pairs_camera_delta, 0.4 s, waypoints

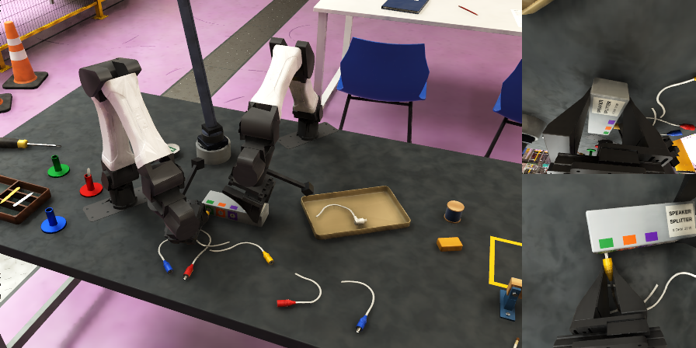R -141 104 1236, 33 47 82, 92 1 -38, 13. L -2 93 1241, -24 72 65, -34 57 -75, 55. Camera 1680, 0 -81 -59

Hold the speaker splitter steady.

R: position x=+1 y=-3 z=+0 rotation rx=+0.1 ry=+0.1 rz=-0.2 grip=-10 | L: position x=+0 y=+0 z=+0 rotation rx=+0.0 ry=+0.2 rz=+0.2 grip=-10
